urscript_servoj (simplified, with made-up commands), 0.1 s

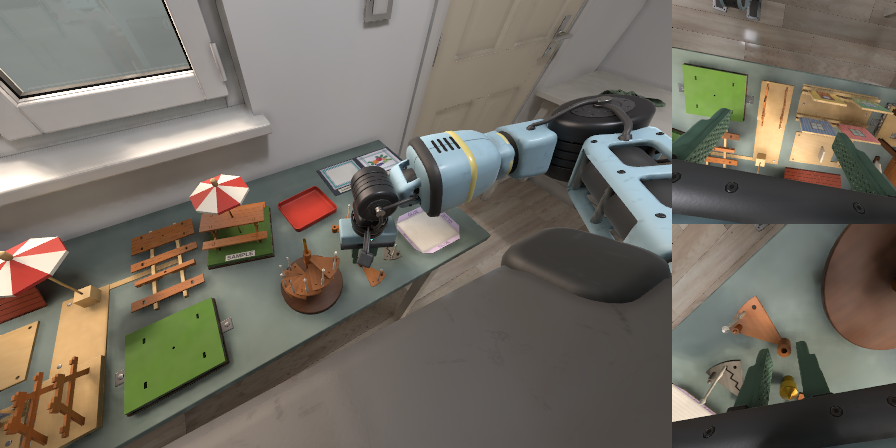R joints 114 49 -108 120 -102 74 -86, 416 -215 37, 0 0 -100, 37 93 0, 27. L joints 39 113 4 130 118 -88 38, 324 389 291, 0 0 -100, 0 100 0, 110. Torso joints 406. Base. Head -26 51. Camera 182 -33 525, 56 -27 -78, -43 -90 0
right: servoj([1.9888, 0.8627, -1.8843, 2.0974, -1.7782, 1.2859, -1.4971])
right: rq_move(192)
left: servoj([0.6821, 1.9716, 0.0783, 2.2696, 2.0629, -1.5396, 0.6651])
left: rq_move(0)
set_torso([0.406])
set_base([0.000, 0.000, 0.0000])
set_head([-0.4469, 0.8963])

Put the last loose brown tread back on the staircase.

right: servoj([1.9583, 0.8542, -1.8945, 2.0796, -1.8118, 1.2634, -1.4947])
